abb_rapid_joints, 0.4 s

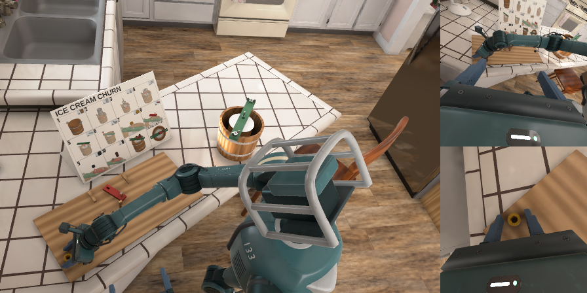R joints 64 2 -75 58 -141 55 37, 641 60 26, 56 25 -79, 41 -91 0, 46. L joints 20 44 13 141 -87 83 1, 357 166 298, 44 -77 -45, -84 -53 9, 110. Torso joints 391. Base. Camera 227 438 1150, 3 -66 -75, -97 -21 15
T_ROB_R: MoveAbsJ [63.6,2.1,-74.5,58.4,-141.3,55.2,36.5], vmax, fine, tool0;
T_ROB_R: g_MoveTo 45.6;
T_ROB_L: MoveAbsJ [20.0,43.7,13.0,141.2,-87.4,83.4,1.1], vmax, fine, tool0;
T_ROB_L: g_MoveTo 110.0;
Set_torso [390.8];
Set_base [0.0,0.0,0.0];

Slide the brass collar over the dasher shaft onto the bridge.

T_ROB_R: g_MoveTo 0.0;
Set_base [-0.1,0.0,0.0];
